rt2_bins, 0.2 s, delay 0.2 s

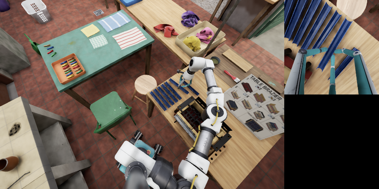R 697 5 47, -11 3 -99, 95 -28 -12, 22, tips 0 -23 199, 10 11 197, -10 11 197. Base. Camera 104 28 973, 34 22 -91, 53 -85 0

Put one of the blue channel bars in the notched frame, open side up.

0 113 119 159 130 127 100 244 128 128 128 128 128 128 128 128 128 128 128 128
